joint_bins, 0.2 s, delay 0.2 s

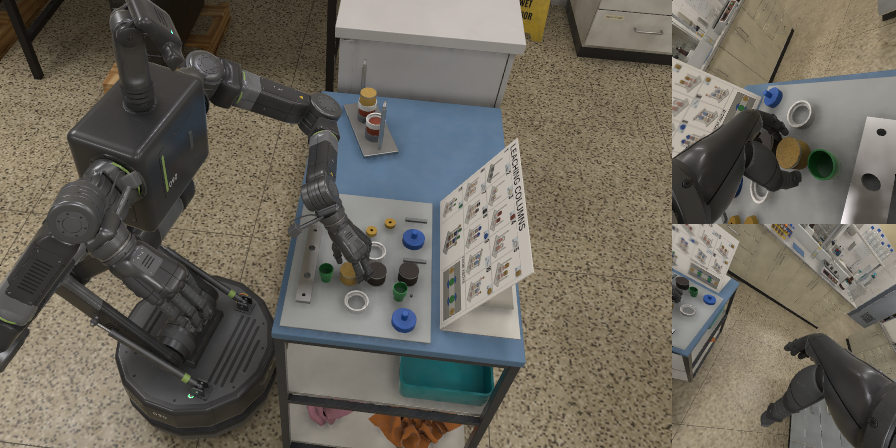R joints 121 88 -61 119 -81 107 -148, 303 -401 426, 0 0 -100, 100 0 0, 96, tips 15 -12 123, 21 106 124, 4 106 125, -13 107 122, -28 104 102. L joints 63 28 -76 106 32 -75 47, 488 36 50, 6 11 -99, -89 45 0, 59, tips 15 -10 125, 24 -84 126, 6 -85 126, -10 -41 65, -22 -39 59. Torso joints 258. Base. Camera 708 -855 1283, -18 63 -76, 95 32 3

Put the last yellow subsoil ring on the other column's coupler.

128 128 128 128 128 128 128 255 128 128 128 128 128 128 128 128 128 128 128 128 128 128 128 127 128 128 127 127 129 128 126 128 128 128 128 130 128 128 130 128 128 128 128 128 128 128 128 128 128 128
